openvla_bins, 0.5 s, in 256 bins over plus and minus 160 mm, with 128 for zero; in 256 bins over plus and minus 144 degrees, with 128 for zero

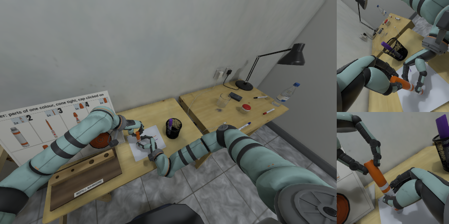R -154 156 602, -95 -5 30, 25 -70 67, 14, tips 13 25 104, 17 52 105, 3 52 106. L -152 106 547, -6 64 76, -81 41 -41, 10, tips 13 -29 104, 18 -52 105, 3 -51 105. Base. Camera 616, 7 -67 -74

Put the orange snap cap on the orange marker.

128 128 128 128 128 128 68 127 110 133 128 140 131 127 138 131 128 128 128 128 128 128 0 128 128 128 128 128 128 128 128 128 128 128 128
